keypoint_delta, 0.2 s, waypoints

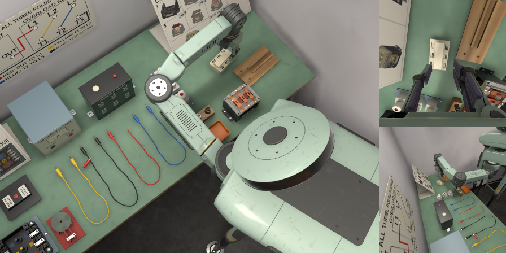R 179 1507 864, 0 100 2, 83 1 -56, 48. Base. Camera 1623, 2 94 34, 100 -2 0

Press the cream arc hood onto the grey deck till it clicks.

R493519516504500501496499490 B500500500
